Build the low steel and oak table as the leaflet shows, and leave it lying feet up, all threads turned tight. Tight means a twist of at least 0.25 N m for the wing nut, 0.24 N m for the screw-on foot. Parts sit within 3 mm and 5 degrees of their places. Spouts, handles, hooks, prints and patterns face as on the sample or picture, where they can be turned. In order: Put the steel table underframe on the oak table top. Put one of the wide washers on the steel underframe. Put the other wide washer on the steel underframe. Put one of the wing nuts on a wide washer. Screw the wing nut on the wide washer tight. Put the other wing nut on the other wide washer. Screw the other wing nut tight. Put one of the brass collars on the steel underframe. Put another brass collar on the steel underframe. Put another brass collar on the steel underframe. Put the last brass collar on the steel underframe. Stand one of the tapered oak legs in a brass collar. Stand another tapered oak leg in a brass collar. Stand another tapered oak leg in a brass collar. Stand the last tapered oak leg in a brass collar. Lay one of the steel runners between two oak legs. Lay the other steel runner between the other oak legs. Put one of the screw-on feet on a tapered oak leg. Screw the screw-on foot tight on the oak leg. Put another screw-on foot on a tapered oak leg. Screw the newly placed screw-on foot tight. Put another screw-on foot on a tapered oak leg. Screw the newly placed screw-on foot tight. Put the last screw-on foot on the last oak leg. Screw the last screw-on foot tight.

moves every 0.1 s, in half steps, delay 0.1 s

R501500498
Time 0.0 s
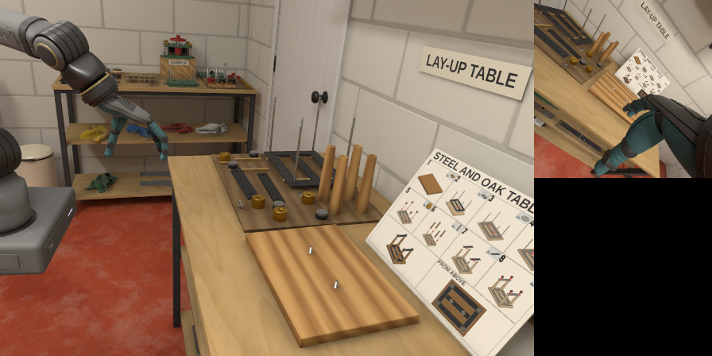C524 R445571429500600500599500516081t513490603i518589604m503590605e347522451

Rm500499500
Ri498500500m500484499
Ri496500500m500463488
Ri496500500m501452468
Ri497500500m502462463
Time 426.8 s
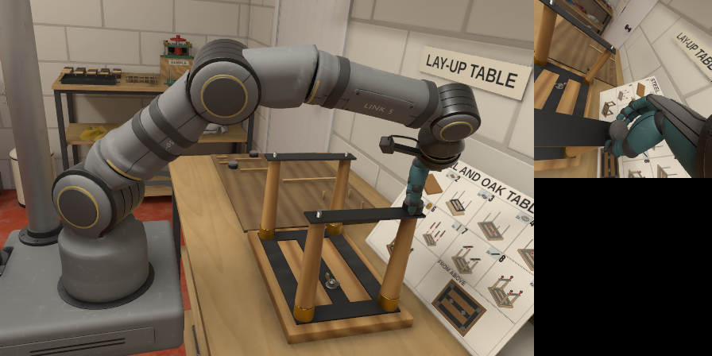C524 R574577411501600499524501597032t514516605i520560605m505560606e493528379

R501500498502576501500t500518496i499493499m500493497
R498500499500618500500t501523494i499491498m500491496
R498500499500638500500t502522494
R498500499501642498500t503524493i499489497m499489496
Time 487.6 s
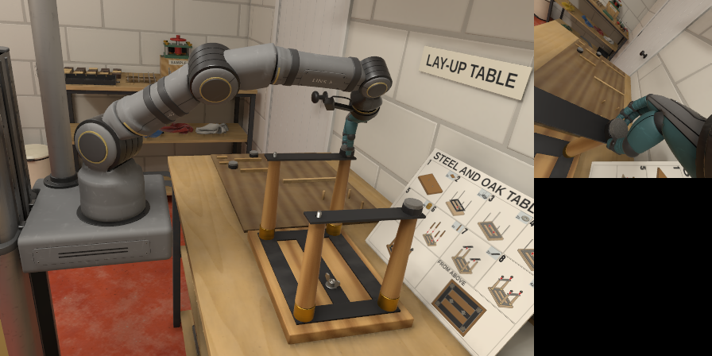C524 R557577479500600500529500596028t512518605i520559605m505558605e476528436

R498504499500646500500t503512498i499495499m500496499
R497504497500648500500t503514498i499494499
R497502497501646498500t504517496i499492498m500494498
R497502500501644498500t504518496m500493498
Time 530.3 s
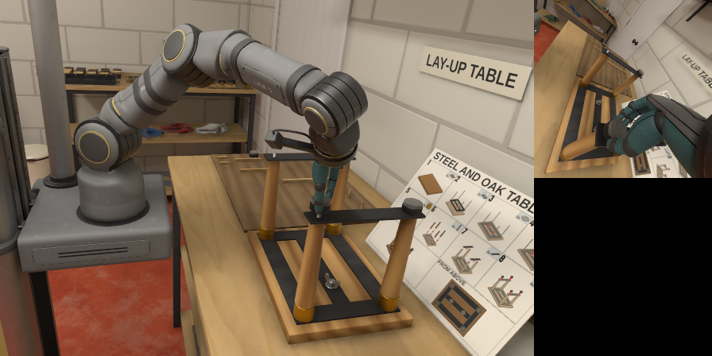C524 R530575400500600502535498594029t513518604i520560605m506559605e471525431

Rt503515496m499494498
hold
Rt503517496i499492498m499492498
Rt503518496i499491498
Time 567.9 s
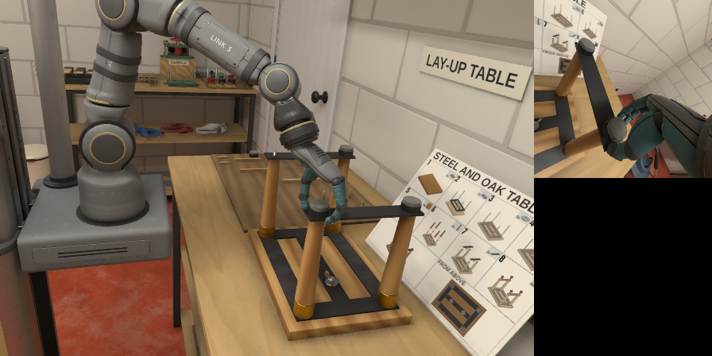C524 R530578401498600501582502442039t509515604i520566606m505566605e439506443

R501498496500394497500
R503496497500388497500
R506496502500378497500i501497500
R506496508501366496500
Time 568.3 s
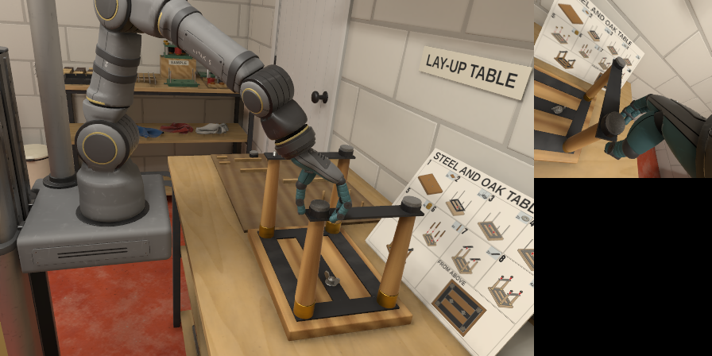C524 R529578398497600500600502495042t512513605i516569606m505566605e443507440

R507496514501358496500t501503500i504499500m500497500
R505496519504350495500t501506500i505494500m500495500
R502496523504356498500i506491500m501495500
R498498512503394497500t500505500i503496500m500495500
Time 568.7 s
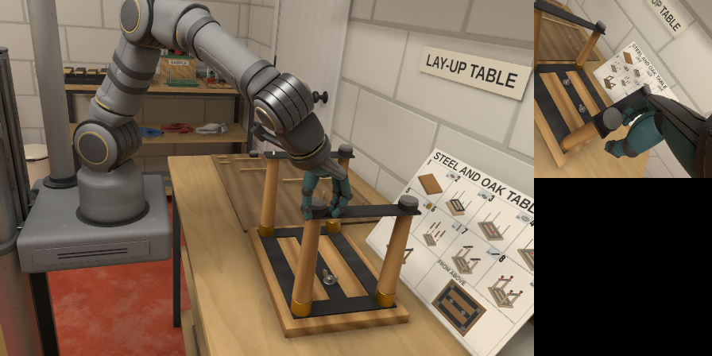C524 R530578400500600499576501565034t513517605i519565606m505562605e457514433

R498502499503438500500t500502499i501498499m500499499
Rt501511497i500494498m500495498
Rt502521493i499487497m500491496
Rt503528489i499482496m500487495
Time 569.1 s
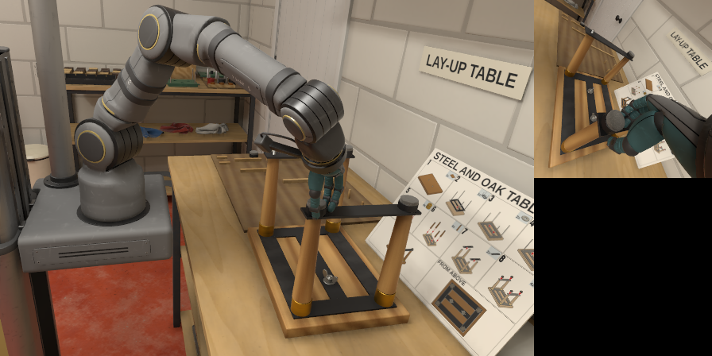C524 R531578400501600500556500583022t514527603i520566605m505557603e462518429

Ri499482496
Rt503520492i499479496m500492498
Ri498476494
R492500501499510502500t505518492i498475494m500498501
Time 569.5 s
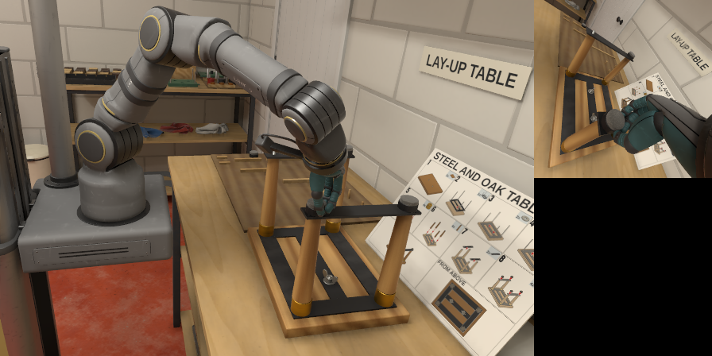C524 R531578400501600500556499583011t512533601i520566605m505547600e462518429

R492500501499546502500t505519491i498474493
R492500501499590502500t506520491i498474493m500499501
R492500501500622503500i497473493m500498500
R494500500500638503500t506521490i497477494m499495498
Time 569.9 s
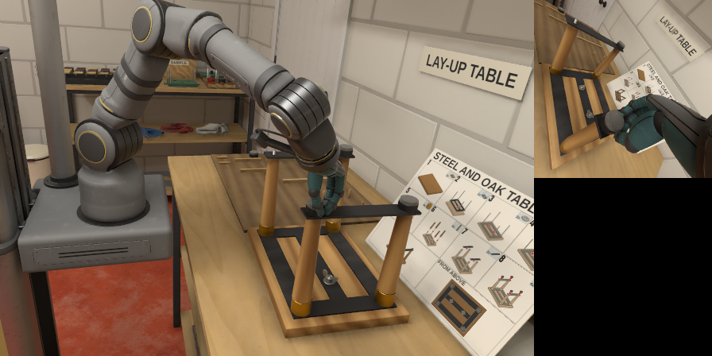C524 R530578400500600500581500558008t510534601i522563605m505545601e455513434

R496500502502638501500i496477494m499494497
R499502502500634500500t507522489
R499502502498624499500
R500500506498614499500t507520490i498482494m500495498
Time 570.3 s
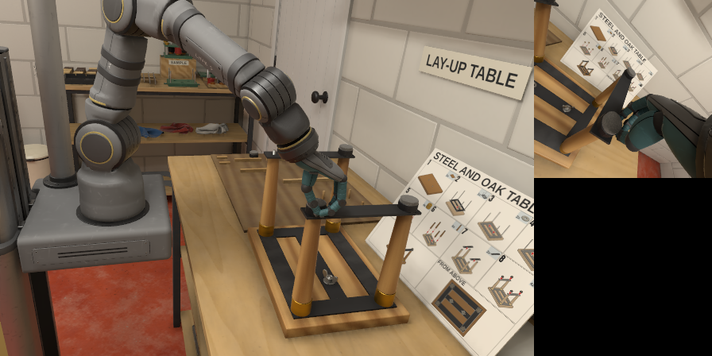C524 R529578399498600500599502489000t509538600i519554605m504544601e442507441

R504498508498606496500
R506496508498580496500i498485495m500492497
R506496508498550496500t505515492
Rt505515492m500490496
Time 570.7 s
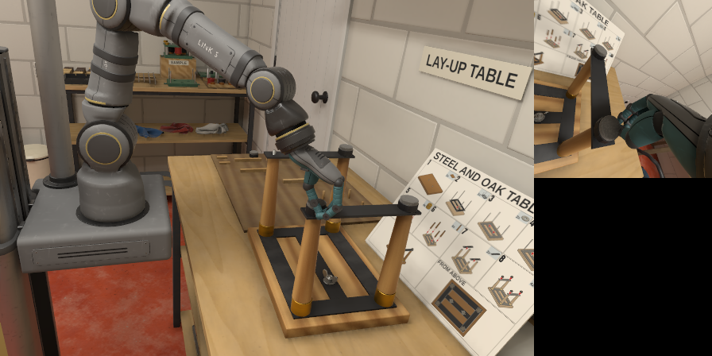C524 R529578399499600501583501445000t511542599i519546603m504546602e439506443

Ri499490496
Rt505516491
Rm501489495
hold
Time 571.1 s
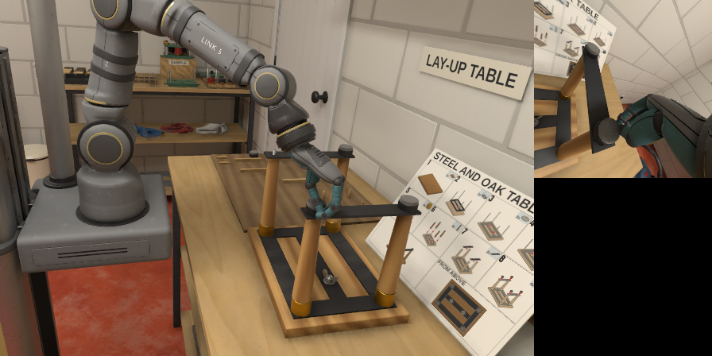C524 R530578399500600501581500442000t512546598i519546603m503544602e439506443

R502500510t503507496i499494498m501494497
R501500508500496500500t501488504i500505501m501507502
R501500508500488500500t500470507i502516502m501518504
R501500508500480500500t500473508i501513502m502515504
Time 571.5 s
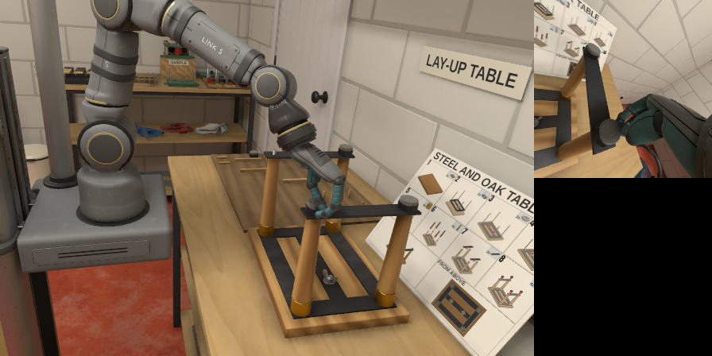C524 R530578399500600501582500443000t513547597i520552605m504547603e439506443

R499502510499460502500t500471508i500504501m501509503
R498504512499436502500t503470506i499499499m501503500
R501506511500426500500t505492504i499494499m501495499
R505502507500442497500t506502502i500494500m501494500
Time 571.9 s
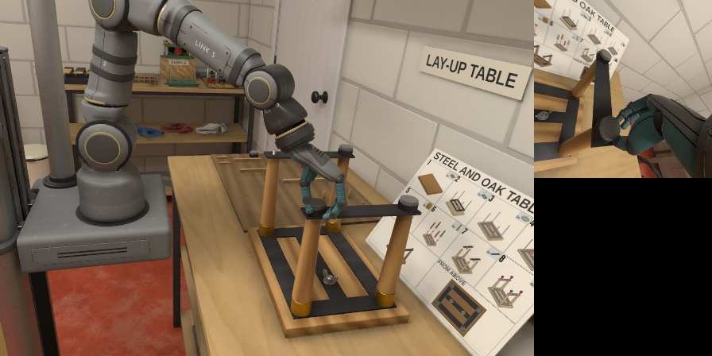C524 R529578400499600500594501467024t509520604i520556605m505556605e439507442

R506498502500466497500t504508500i500496500m500495500
Rt503505499i500501500m500495500
Rm500495500
Rm500495500
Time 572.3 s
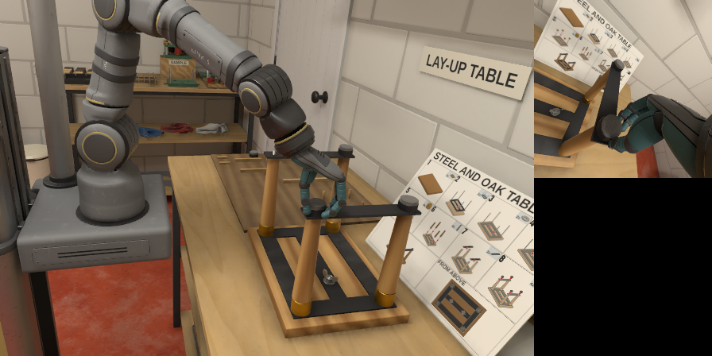C524 R530578400500600500598500481020t510521605i520556605m505550605e440507441

Rm500495500
Rt503504499m500494500
Rt503507499i500499500m500499499
Rt504519495i499493498m499495496
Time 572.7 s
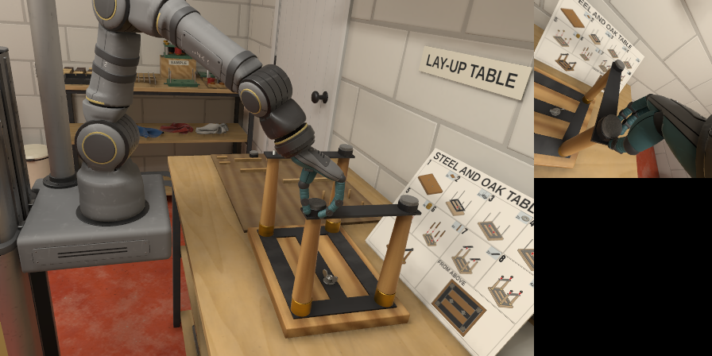C524 R530578400500600500598500482017t510520605i520556605m505544606e440507441

Rt505530489i498487496m499491493
Rt506535485i498485495m499488493
R504500501500506500500t507531486i498484494m499492495
R504500501500526500500t509528487i498484495m499495498
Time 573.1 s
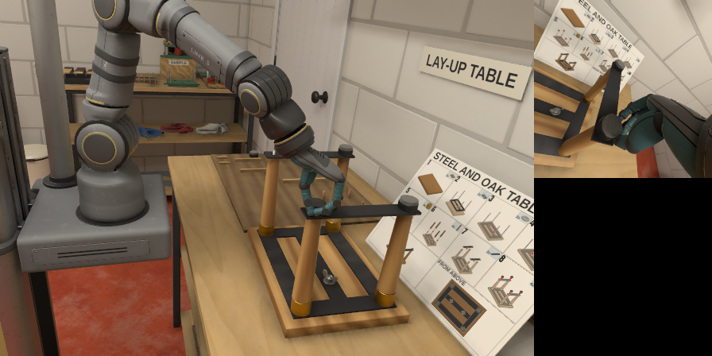C524 R530578400500600500598500481004t507530603i520554605m505538600e440507441

R503500503500546500500t509528487m499494497
R502500504500562500500i497484495m498493497
R505500504500568500500t509529486i497483494m498492496
R505498507498570499500m498490495
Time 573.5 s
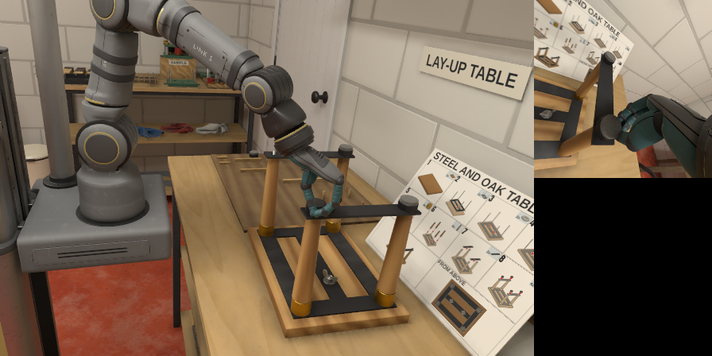C524 R529578399499600501589501455000t507535602i520550604m506540603e439506442

R505498507498570499500m498488494
R506498508497572500500m498487492
R506496508497566500500t510522489i496488495m498484491
R506496508496548499500
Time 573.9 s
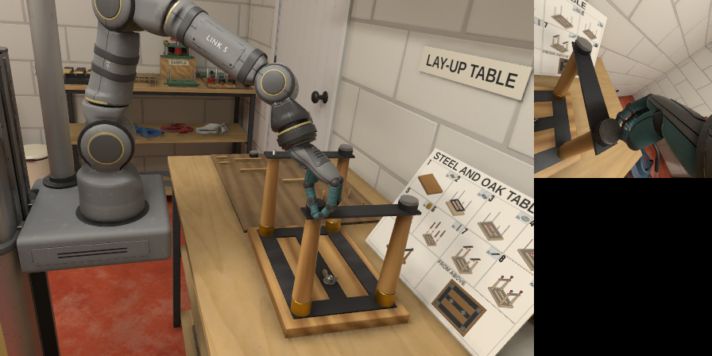C524 R529578399499600501567502426000t506540600i521547604m505544606e441507444

R506498508m498482489
Ri498490496
Rt509519490
hold
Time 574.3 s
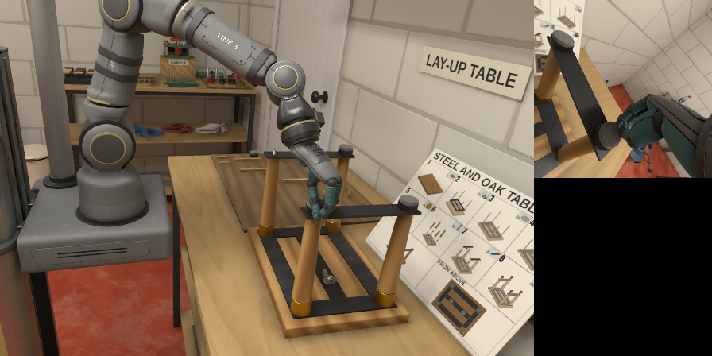C524 R529578399500600500558500418000t507542600i518544603m506545607e442507445

Ri499491496
Rt508517491i499492496m498482489
R505500510500496500500t507504498i500501499m499493495
R505500510500492500500t505484504i501513502m500510499
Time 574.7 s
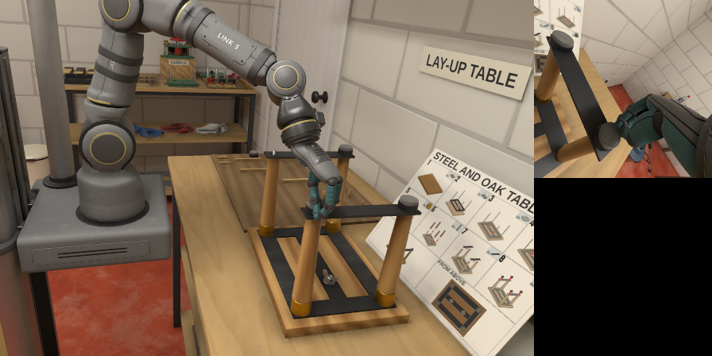C524 R529578399500600500558500418000t507542600i519544603m505546607e442507445

R505500510500484500500t503474504i502517502m500519498
R507500511500470500500t505484505i501504502m500503499
R504502514500446500500t506478505i501503501m500503499
R504504514500424500500t509487505m500498500
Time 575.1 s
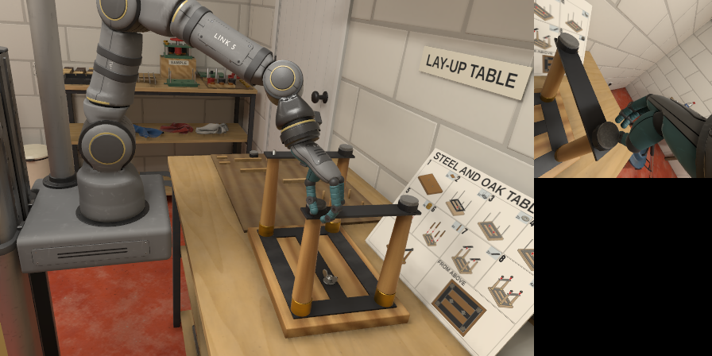C524 R529578399499600501568501427008t505534601i520554605m506555606e441507444

R505502512498432499500t509496504i500496500m500495500
R505502507t508501503i500495500
Rt507504501i500494500
Rt507507500i500498500m500494500
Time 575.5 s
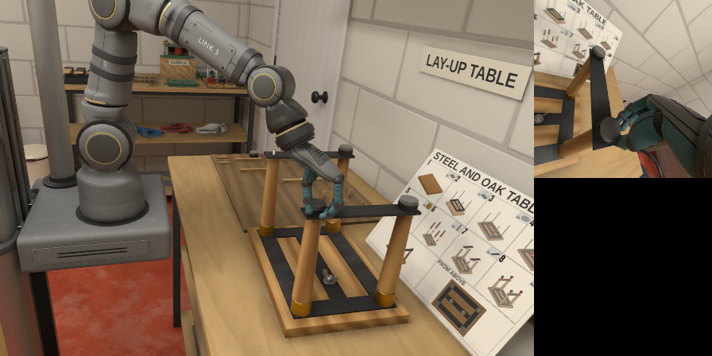C524 R529578400499600500586500450011t505528605i521552606m506551606e438506442

Rt507509500i499499500m500494500
Rm500494500
Ri500497499
Rt508515495i499492497m499496497
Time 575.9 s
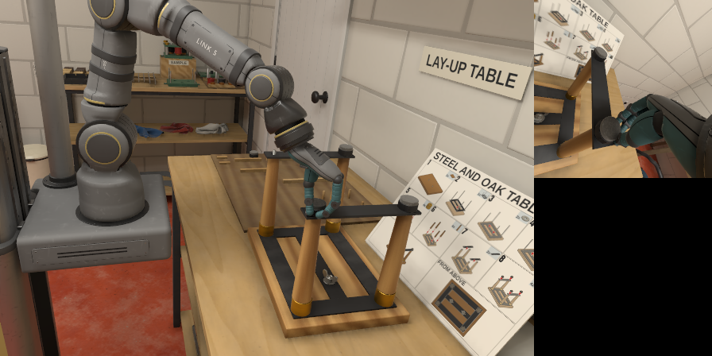C524 R529578400500600500587500450007t505529605i520552606m506545606e438506442

Rt510526489i498486495m499492494
Rt511535481i497481492m499488491
R506502505500516500500t511532483i497482493m499490494
R505500507500536500500
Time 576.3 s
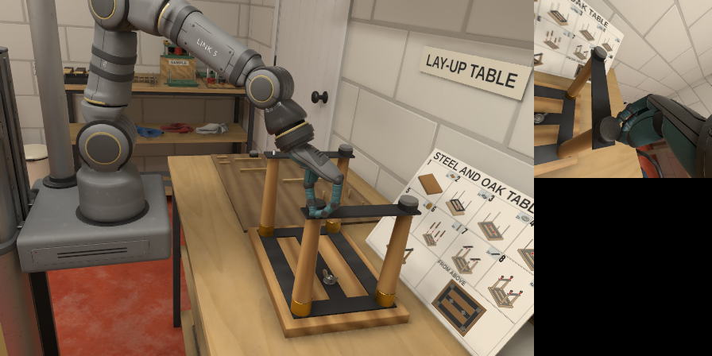C524 R530578399500600500586500449000t508540602i523547605m504546604e439506442

R501500508500556500500t509523486i495487494m500486492
R501498508500566500500
R501498508498570499500t508519489m498483491
R502500507497572500500i496488495
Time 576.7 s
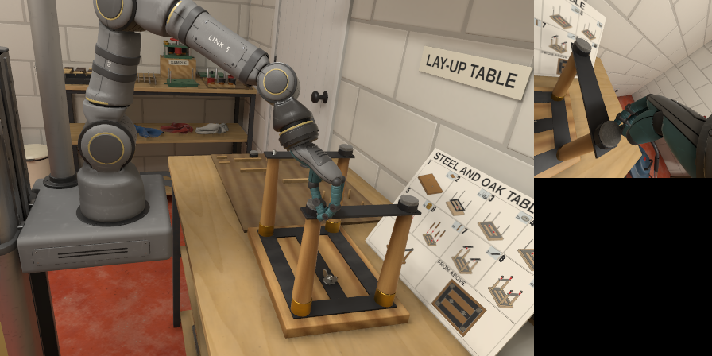C524 R530578399500600501566501425000t509546599i521545604m504549606e441507444

R500500506497572500500
R502500507497570500500e545514530
R499500507498554499500m497480489
R499500507498534499500t506516490i497490495
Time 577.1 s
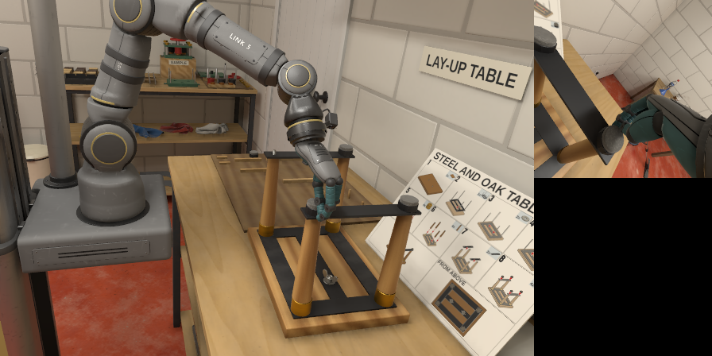C524 R530578399500600501535501406000t510548599i520542603m507550607e447509448

hold
R500498506m498479488
hold
hold
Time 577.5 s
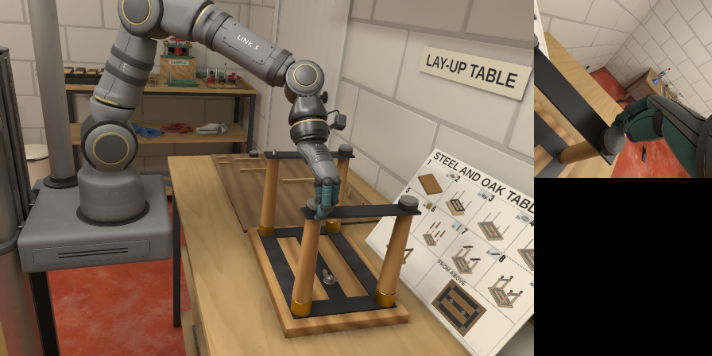C524 R530578400500600501528501404000t511550598i521542603m505551608e449509449

R500498506498520499500
R500498506500540500500t505513492
R500498506500558500500t502509494m500488493
R500498506499566502500
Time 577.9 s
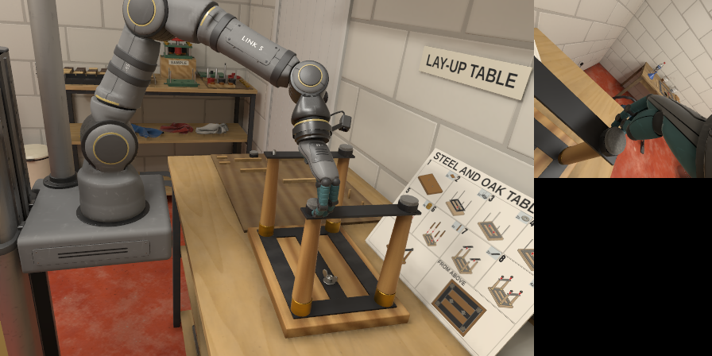C524 R530578399500600501513501401000t514554596i521541603m504542603e452511450

R500498506497568500500i496492496m500488493
R501498508497566500500
R501498508498548499500
Rt502505496i498494497m500488493
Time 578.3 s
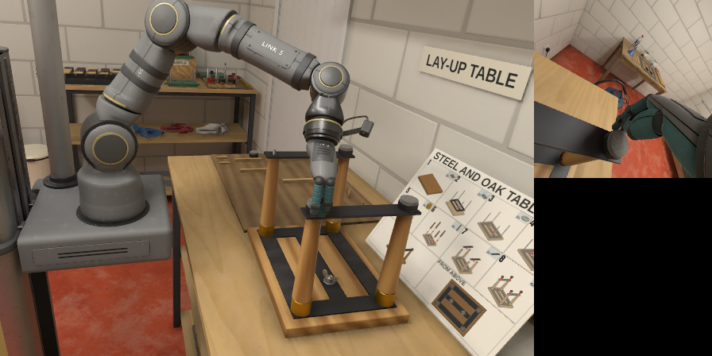C524 R530578399500600500478500402000t513555596i519541603m504543604e461515453

Rt501498502i500497499m500492496
Rt499491506i501501500m500495498
Rt498484509i501505501m500499500
Rt498484508i501506501
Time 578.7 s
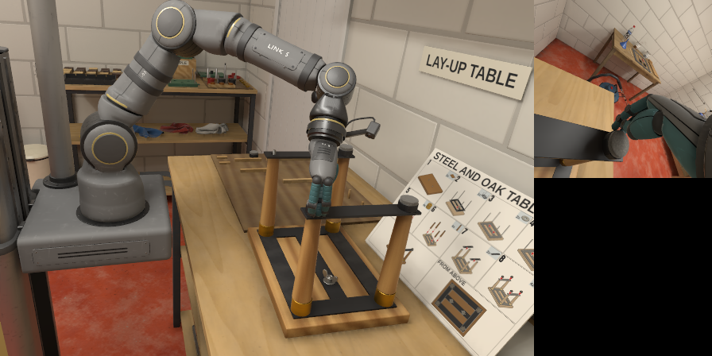C524 R530578399500600500474500403000t513552599i520542603m504545605e462516453

R502500507500506500500t498486506m501498499
R503500505500526500500
R503500505500540500500i501503501
R503500505497536500500t497487504
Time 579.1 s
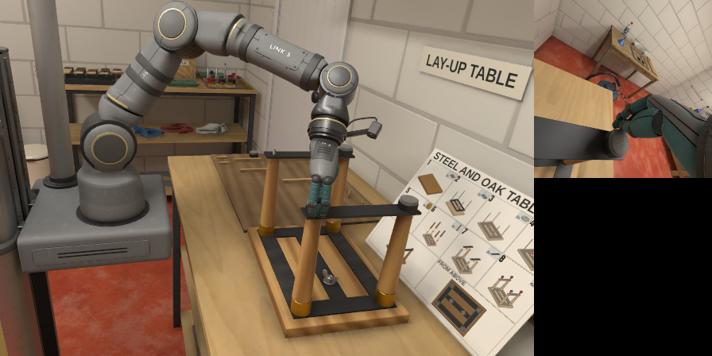C524 R530578400500600501465501406000t513551600i521544603m504546606e464518453

hold
Ri501503501
Ri502503501
Rt498498500i500497500m500491496
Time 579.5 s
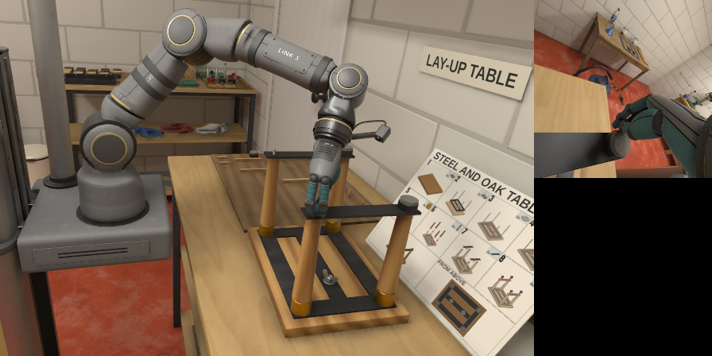C524 R530578399500600500456500410000t514550599i521544603m504546606e467519454

R502500501500500500500t500509494i498492497m499486492
Rt501513491i497490496m499484491
Rm498484491
Rt499512492i496493497
R503498505
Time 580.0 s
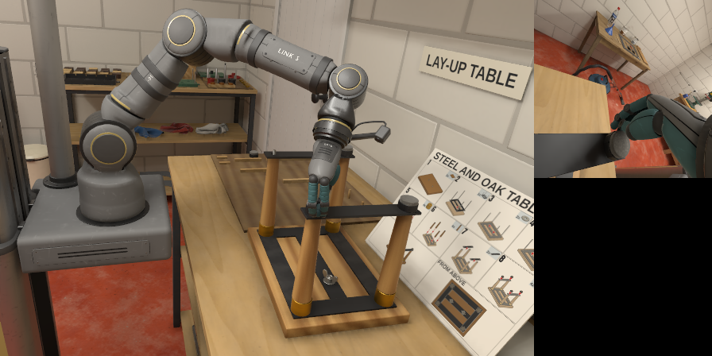C524 R529578399499600501456500410000t516552598i522540602m506545605e467519453

Rt500510493i496495498m498486492
Rt499497500i498503500m499496496
Rt498478507i501518503m500512500
Rt497459508i502527502m500521501
Ri502526503m500521501
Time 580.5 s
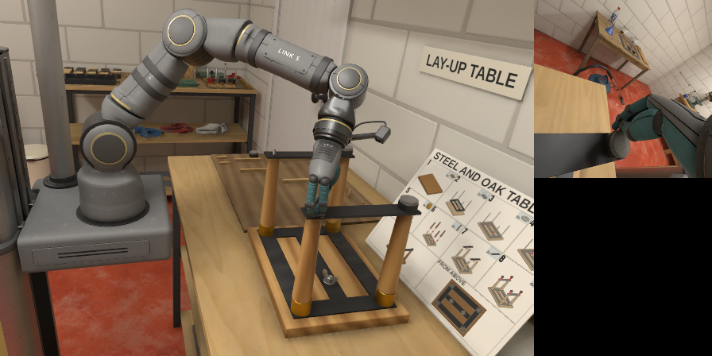C524 R529578400499600501456500410000t514551597i521545603m505548604e467519453

Rt498460507m500515501
Rt497460504i499509500m500509500
Rt495455502
Rt491455500i499502500
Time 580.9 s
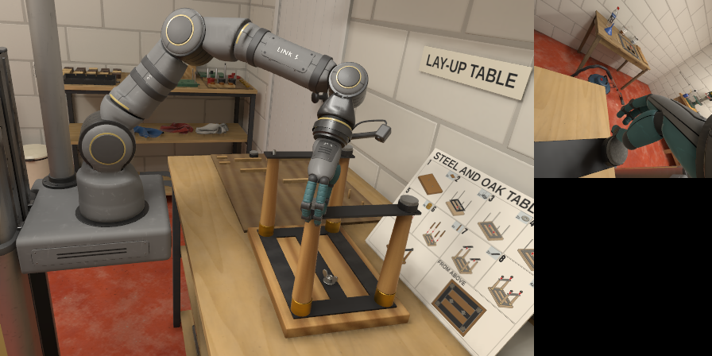C524 R530577398500600501456501410027t522529602i522569605m505568605e467519453

Rt487462496i499500500
Rt494492498
Rt500511502i499499500
Rt502519503
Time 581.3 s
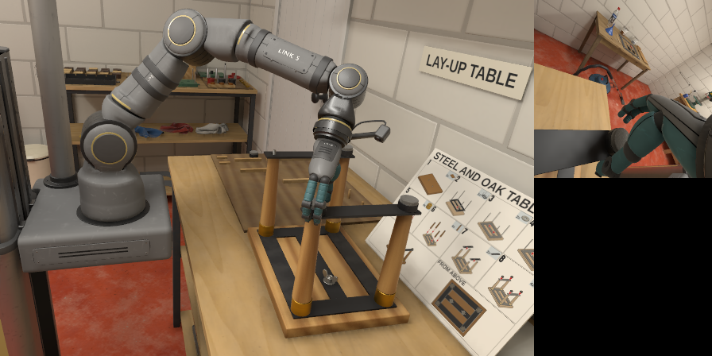C524 R530578400499600501456500410066t510491602i521570605m505570605e467519454

Rt502515502
hold
Rt501504500
Rt501504500
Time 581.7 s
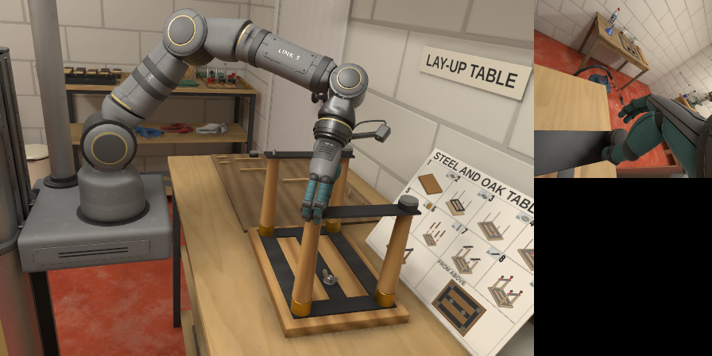C524 R530578400500600500456500410050t513507604i520570605m505570605e467519454

Rt500501500
Rt500509500i499496500m500496499
Rt501520498i499490499m500491498
Rt502530494i499485498m500486496
Rt502527495i499489499m500490498
Rt499499500i501507501m500506502
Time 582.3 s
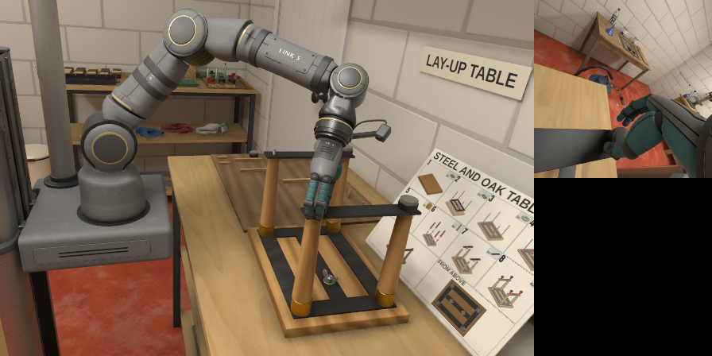C524 R531578401500600500456500410028t516516604i519557604m505558602e467520454

Rt496494500
Rt494492500
Rt493496500
Rt493499500i500501500
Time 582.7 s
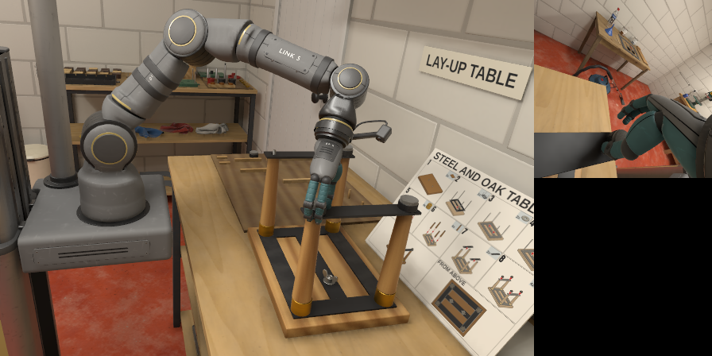C524 R530578400500600500456500410046t516509604i520567605m505567605e467520453

Rt493500500
Rt494502500
hold
Rt495504500
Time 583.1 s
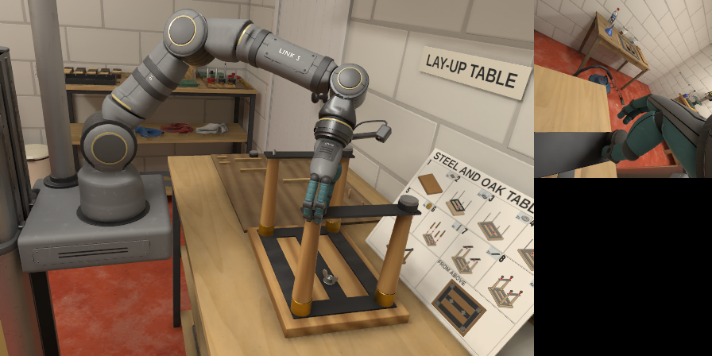C524 R530578400500600500456500410048t513507605i520568605m505568605e467520453

Rt496505499
hold
Rt496506499
hold
R496498505t496506500
R495498512500496500500
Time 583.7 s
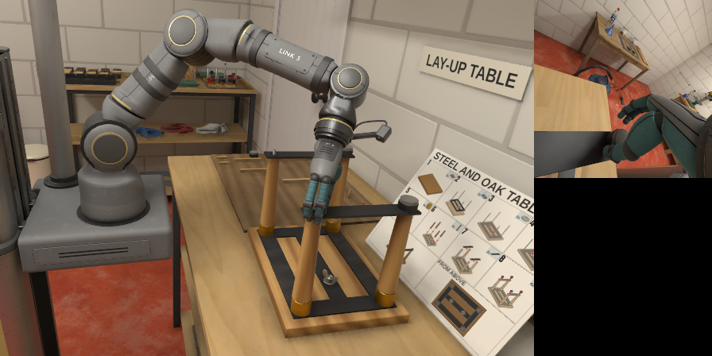C524 R530578400500600500456500410047t512508604i520568605m505568605e467520454

R494498516498486499500t496506499
R495498519498474499500t496506499
R495500519500456500500
R494498516500442500500
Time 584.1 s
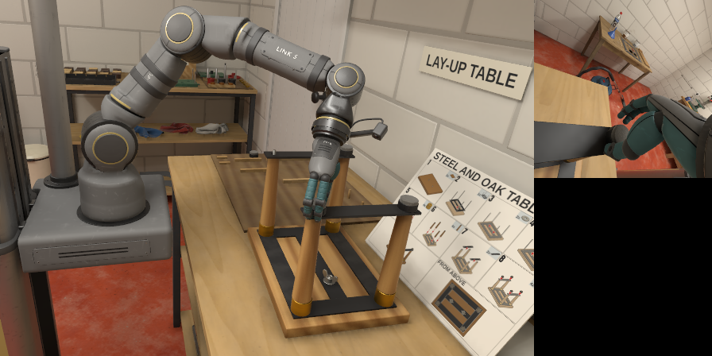C524 R530578402500600499463500407043t511512604i520568605m505568605e463517455

R497500510500438500500t499502500
R499500507500444500500t503498501
R500500503500462500500t504496501
R502500501
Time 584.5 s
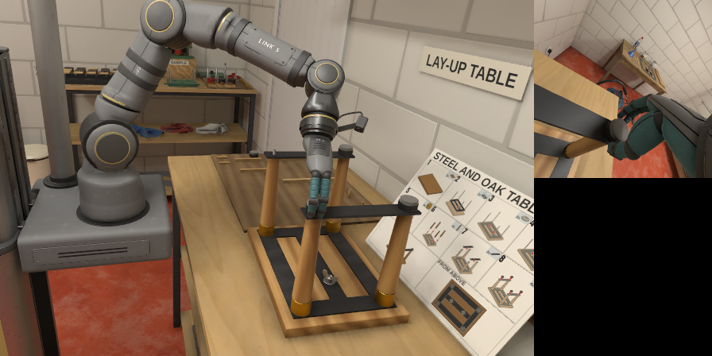C524 R529578404500600499493499400041t510514604i520568605m505568605e454512453

hold
hold
hold
hold
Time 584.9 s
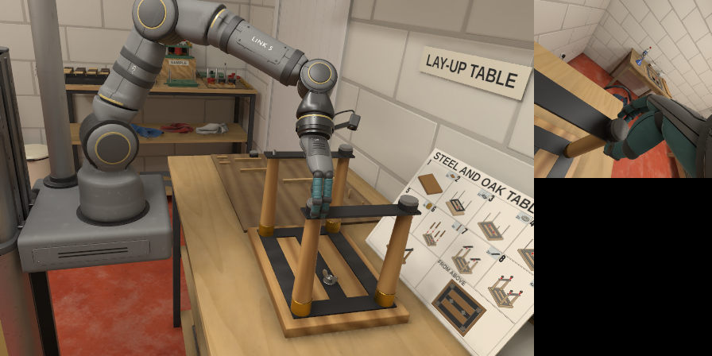C524 R529578404500600500499500400044t513511605i520568605m505568605e453511453

hold
R501500498t500504500i500496500m500496500
R501500496t500505500i500495500m500495500
Rt500505500i500495500m500495500
Rt500505500i500495500m500495500
Rt500505500i500494500m500495500
Rt500502500i500494500m500495500
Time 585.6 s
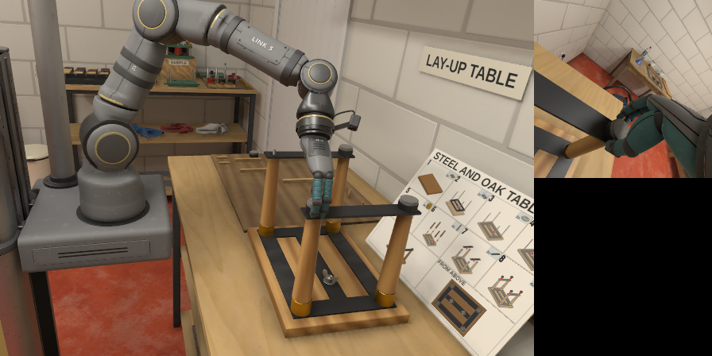C524 R529578404500600500499500400033t513516605i520561606m505561605e454511453

Rt500499500i500497500m500499500
Rt501513497i499494498m500494498
Rt502525493i498489497m500489496
R502500501t503534487i498485495m500485494
R502500501500508500500
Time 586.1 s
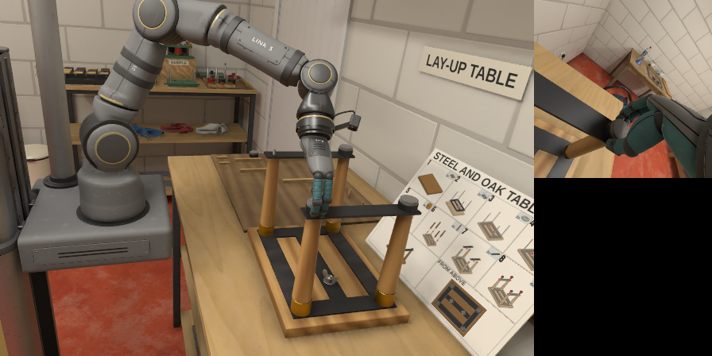C524 R529578404500600500499500400028t513519604i520558605m506559605e454511453

R500500500500516500500i498484495m499484494
R501500498500528500500
R501500498500536500500
R500500500500540500500
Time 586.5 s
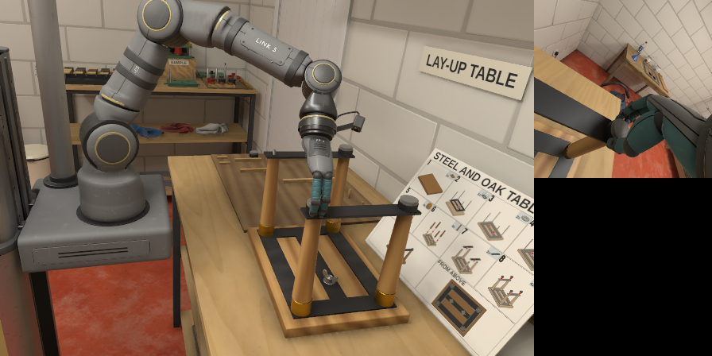C524 R529578404500600499487499401027t512519604i520558605m505559605e457513454

R500500500500538500500
R500500500500528500500
hold
hold
